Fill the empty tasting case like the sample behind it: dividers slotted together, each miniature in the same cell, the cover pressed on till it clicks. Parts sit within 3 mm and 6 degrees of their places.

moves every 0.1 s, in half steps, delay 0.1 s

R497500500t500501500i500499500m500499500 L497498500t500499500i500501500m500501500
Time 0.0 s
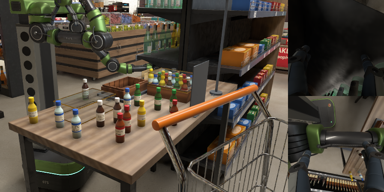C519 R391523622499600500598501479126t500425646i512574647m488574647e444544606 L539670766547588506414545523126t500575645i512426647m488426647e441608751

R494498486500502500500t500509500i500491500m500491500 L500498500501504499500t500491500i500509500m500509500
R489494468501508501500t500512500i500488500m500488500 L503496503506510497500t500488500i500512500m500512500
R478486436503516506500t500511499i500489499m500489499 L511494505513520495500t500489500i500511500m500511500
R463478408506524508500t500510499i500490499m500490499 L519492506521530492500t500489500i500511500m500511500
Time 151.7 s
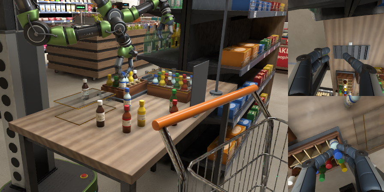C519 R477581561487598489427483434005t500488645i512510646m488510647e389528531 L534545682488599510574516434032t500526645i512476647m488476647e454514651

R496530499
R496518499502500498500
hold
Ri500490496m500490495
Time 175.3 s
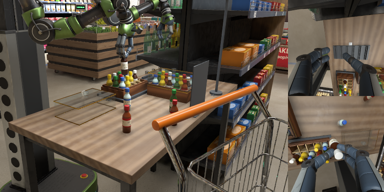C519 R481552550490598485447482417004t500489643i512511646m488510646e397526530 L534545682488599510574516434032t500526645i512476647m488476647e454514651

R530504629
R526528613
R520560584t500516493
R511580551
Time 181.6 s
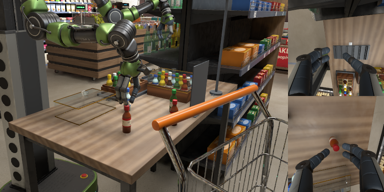C519 R489579471490598485447482417031t500475645i512524647m488524646e407518502 L534545682488599510574516434032t500526645i512476647m488476647e454514651

R498554498t500505500i500495500m500496500
R498540498t500505500i500495500m500496500
R498520498500500498500t500505500i500495500m500496500
Rt500505500i500494500m500496500
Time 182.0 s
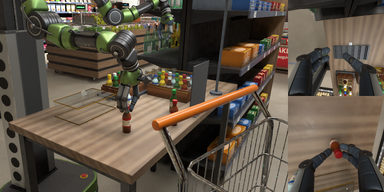C519 R489588471490598485447482417018t500482645i512517647m488518646e408518502 L534545682488599510574516434032t500526645i512476647m488476647e454514651

Rt500505500i500494500m500496500
Rt500505500i500495500m500496500
Rm500495500
R498496500t500504498i500496498m500497499
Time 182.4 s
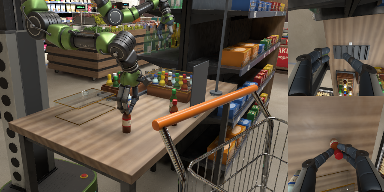C519 R489588471491598485447483417009t500487646i512512647m488515647e407518502 L534545682488599510574516434032t500526645i512476647m488476647e454514651

R496480503t500511494i500490495m500492496
R495462511t500518491i500486493m500487494
R493440535t500515493i500488495m500488495
R491426566t500515493i500487495m500487495
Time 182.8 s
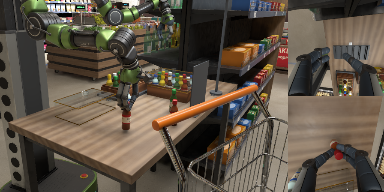C519 R489584472491598485447483417004t500490644i512510646m488513646e407519503 L534545682488599510574516434032t500526645i512476647m488476647e454514651

R489420591i500487494m500486494
R486422603
R485428609
R486432611
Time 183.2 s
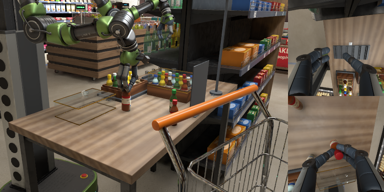C519 R487571488491598485447482417004t500490644i512509646m488513646e402522509 L534545682488599510574516434032t500526645i512476647m488476647e454514651

R486436613
R486436613
R486438615
R486438615
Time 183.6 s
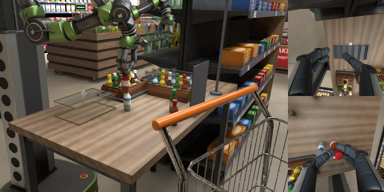C519 R485559508491598485447482417004t500490644i512509646m488513646e399525516 L534545682488599510574516434032t500526645i512476647m488476647e454514651

R486440615
R486440615
R486442615
R486442617
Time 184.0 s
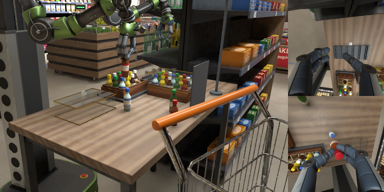C519 R483549529491598484447482417004t500490644i512509646m488513646e399525523 L534545682488599510574516434032t500526645i512476647m488476647e454514651

R484442617502500500500
R484442617
R484444617
R486444617
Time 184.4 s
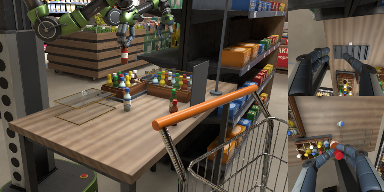C519 R481539550491598485447482417004t500490644i512509646m488513646e402524530 L534545682488599510574516434032t500526645i512476647m488476647e454514651

R485446619
R485448619
R485450619
R485450619
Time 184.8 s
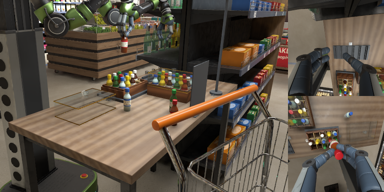C519 R479528574491598485447482417004t500490644i512509646m488513646e408519542 L534545682488599510574516434032t500526645i512476647m488476647e454514651

R485452619
R484460615
R487472595
R490486568
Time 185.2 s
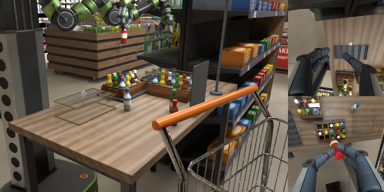C519 R477522593491598485447482417004t500490644i512509646m488513646e411515550 L534545682488599510574516434032t500526645i512476647m488476647e454514651

R493496535
R496498513
R496498501502500500500
Rt500514494i500488495
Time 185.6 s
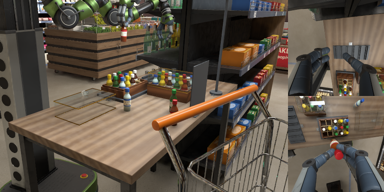C519 R477521599491598485447482417004t500490644i512509646m488513646e412512555 L534545682488599510574516434032t500526645i512476647m488476647e454514651

hold
hold
R498504500 L498504500
R498516498e502514502 L498514498e502514502
R496528499e504528501 L496528499e502530502
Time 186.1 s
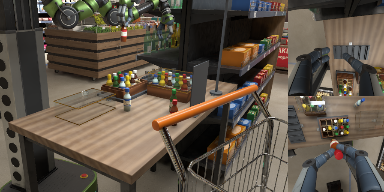C519 R477521599491599485447483417004t500490644i512509646m488513646e412512555 L534545682488599510574516434032t500526645i512476647m488476647e454514651

R496542499t500513494e504542501 L495540497e502544502
R498550498e502548502 L498550498e500548500
R498560498e500552498 L498558498e500550500
R498556498e500550500 L498556498e500550500
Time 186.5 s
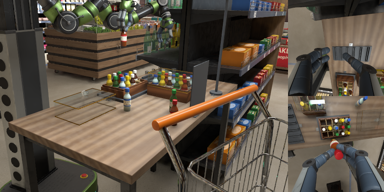C519 R477528599491599485447483417004t500490644i512509646m488513646e412519555 L534552682488599510574516434032t500526645i512476647m488476647e454521651

R496550499e502548502 L496550499e500550500
R496546499e502548502 L496546499e502548502
R496548499e502548502 L496548499e502548502
R496546499e504546501 L498546500e502548502
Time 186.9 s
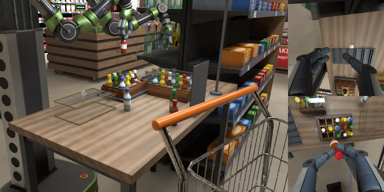C519 R477538599491599485447483417004t500490644i512509646m488513646e411529554 L534563681488599510574516434032t500526645i512476647m488476647e453530651

R498548498e504548501 L498548500e502548502
R498548498e504548501 L498548498e502550502
R498550498e502548502 L498548498e502550500
R496548499e502548502 L498548498e502550500
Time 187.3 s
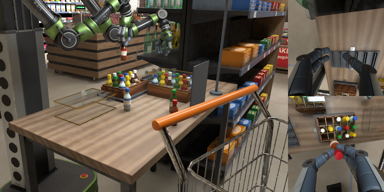C519 R477548599491599485447483417004t500490644i512509646m488513646e411538554 L534572682488599510574516434032t500526645i512476647m488476647e453539651

R496546499e502548502 L498546498e502548502
R496548499e502548502 L496546499e502550502
R498548500e504548501 L496546499e502550502
R498550500e504548501 L496548499e500550502
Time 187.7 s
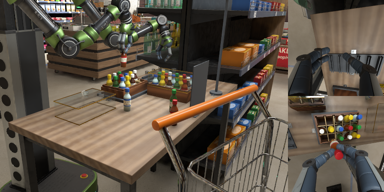C519 R476556599491599485447483417004t500490644i512509646m488513646e411547554 L534581682488599510574516434032t500526645i512476647m488476647e453548651

R498548498e504548501 L498548498e502550502
R498542498t500512495i500489495e505546503 L498544500e502548502
R498534498e507542505 L498534500e505546503
R498520498e507528505 L498520498e504530501
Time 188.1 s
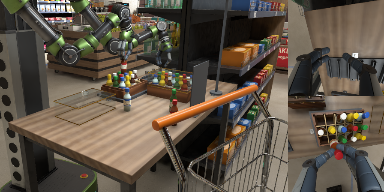C519 R477566599491599485447483417004t500490644i512509646m488513646e411556554 L534590682488599510574516434032t500526645i512476647m488476647e453557651

L498508498
hold
R496500499
Rt500512495
